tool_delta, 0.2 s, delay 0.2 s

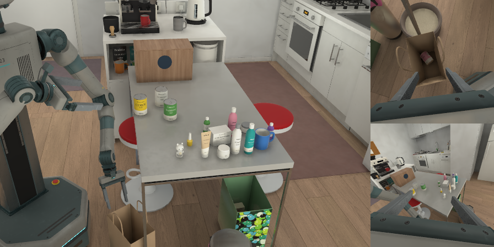R -330 597 1145, 57 40 72, 66 31 -69, 128. L -320 1376 1403, 19 94 -29, -84 0 -54, 88. Camera 1767, 2 53 85, 100 -3 0

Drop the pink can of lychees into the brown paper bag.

R500500500500500500500 L520504407500500500500
